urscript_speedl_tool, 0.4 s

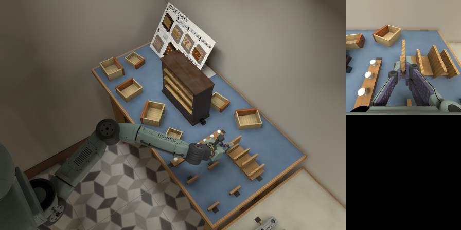R 251 1252 713, 67 58 48, 58 0 -81, 7. Base. Camera 1339, 0 82 58, 100 0 0

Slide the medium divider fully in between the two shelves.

speedl(in_tool([-0.012, -0.117, -0.198, 0.00, 0.00, 0.00]), a=5)
rq_move(255)
set_base([0.000, 0.000, 0.000])
